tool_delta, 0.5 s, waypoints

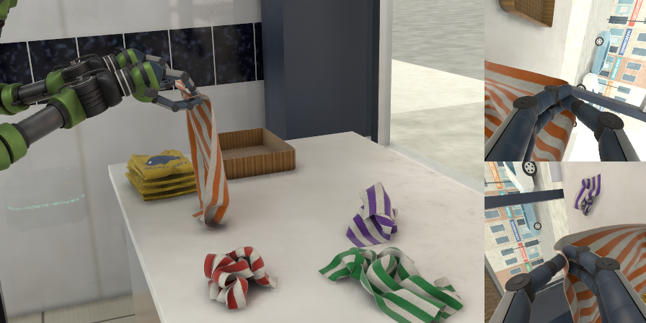R -125 281 1382, 87 40 29, -40 91 -6, 0, tips 0 -5 146, 12 5 149, -12 5 147. L -206 282 1633, 87 41 28, 36 -91 19, 0, tips 0 2 144, 12 1 146, -12 -4 148. Base. Camera 644, -2 30 95, 100 5 0

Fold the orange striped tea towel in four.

R500493497500500500500t500525484i500476487m500480489 L500507497500500500500t500479486i500517490m500522488 B500500500
